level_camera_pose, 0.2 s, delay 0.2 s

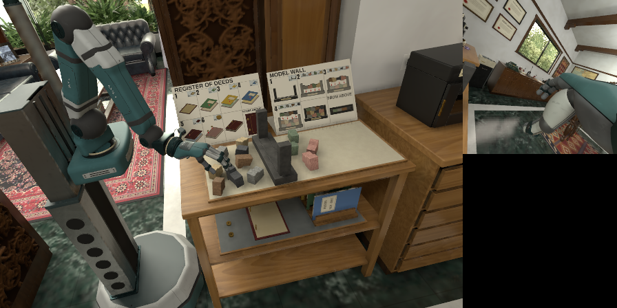R -94 522 646, 61 78 -13, 64 -58 -50, 67, tips 15 6 124, 24 87 125, 7 87 125. Base. Camera 733, -6 59 81, 99 11 0
R477631411561578487564442450067t500500500i500500500m500500500 B500500500

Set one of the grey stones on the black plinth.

R492645433553583516573465441067
